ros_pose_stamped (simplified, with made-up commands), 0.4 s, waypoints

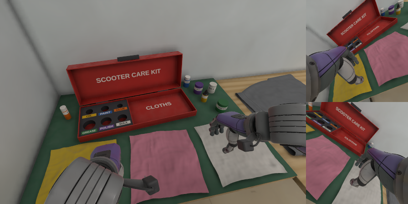R 558 -111 140, 0 0 -100, 99 -15 0, 48, tips 15 15 124, 21 78 126, 4 79 125, -12 78 122. L 583 206 144, -1 0 -100, -99 15 1, 46, tips 15 -17 124, 21 -77 125, 4 -79 125, -12 -78 122. Base. Camera 396 188 550, 67 -30 -68, -40 -92 0
right_pose: {position: {x: 0.5580, y: -0.1114, z: 0.1404}, orientation: {x: -0.759, y: -0.651, z: 0.002, w: 0.002}}
right_gripper: {position: 0.0482}
right_thumb: {thumb_x: 0.0151, thumb_y: 0.0154, thumb_z: 0.1245}
right_index: {index_x: 0.0210, index_y: 0.0784, index_z: 0.1257}
right_middle: {middle_x: 0.0040, middle_y: 0.0789, middle_z: 0.1254}
right_ring: {ring_x: -0.0124, ring_y: 0.0784, ring_z: 0.1217}
left_pose: {position: {x: 0.5827, y: 0.2060, z: 0.1438}, orientation: {x: 0.651, y: -0.759, z: -0.004, w: 0.002}}
left_gripper: {position: 0.0460}
left_thumb: {thumb_x: 0.0152, thumb_y: -0.0171, thumb_z: 0.1243}
left_index: {index_x: 0.0209, index_y: -0.0775, index_z: 0.1253}
left_middle: {middle_x: 0.0041, middle_y: -0.0788, middle_z: 0.1251}
left_ring: {ring_x: -0.0124, ring_y: -0.0783, ring_z: 0.1217}
base: {forward: 0.0000, left: 0.0000, turn_left: 0.000}

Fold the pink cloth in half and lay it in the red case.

right_pose: {position: {x: 0.5789, y: -0.0828, z: 0.1083}, orientation: {x: -0.785, y: -0.620, z: -0.002, w: 0.000}}
right_gripper: {position: 0.0401}
right_thumb: {thumb_x: 0.0145, thumb_y: 0.0175, thumb_z: 0.1244}
right_index: {index_x: 0.0210, index_y: 0.0765, index_z: 0.1253}
right_middle: {middle_x: 0.0041, middle_y: 0.0758, middle_z: 0.1249}
right_ring: {ring_x: -0.0125, ring_y: 0.0763, ring_z: 0.1217}
left_pose: {position: {x: 0.6171, y: 0.1705, z: 0.1097}, orientation: {x: 0.620, y: -0.785, z: -0.001, w: 0.002}}
left_gripper: {position: 0.0391}
left_thumb: {thumb_x: 0.0151, thumb_y: -0.0170, thumb_z: 0.1243}
left_index: {index_x: 0.0209, index_y: -0.0763, index_z: 0.1254}
left_middle: {middle_x: 0.0041, middle_y: -0.0760, middle_z: 0.1251}
left_ring: {ring_x: -0.0124, ring_y: -0.0763, ring_z: 0.1217}
